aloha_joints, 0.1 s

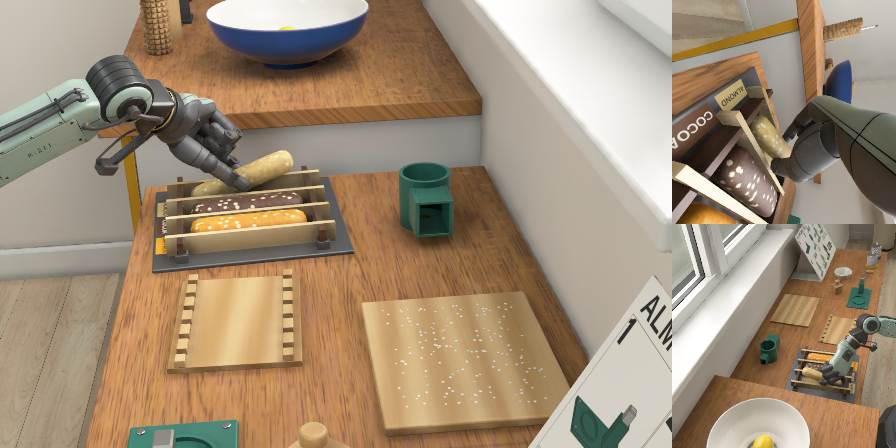R joints -10 -5 114 28 -62 -91, 567 164 851, 68 -8 -73, 11 99 0, 15, tips 20 33 149, 20 81 150, 9 54 76, -14 51 67. Torso joints 655. Camera 384 -1215 1433, 21 88 -44, 97 -25 -4
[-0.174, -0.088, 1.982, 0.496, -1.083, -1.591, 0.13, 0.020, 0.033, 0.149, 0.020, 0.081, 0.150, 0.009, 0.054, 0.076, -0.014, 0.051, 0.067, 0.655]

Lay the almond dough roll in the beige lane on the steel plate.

[-0.173, -0.091, 1.985, 0.498, -1.083, -1.593, 0.01, 0.020, 0.038, 0.148, 0.021, 0.076, 0.149, 0.009, 0.054, 0.076, -0.014, 0.051, 0.067, 0.655]
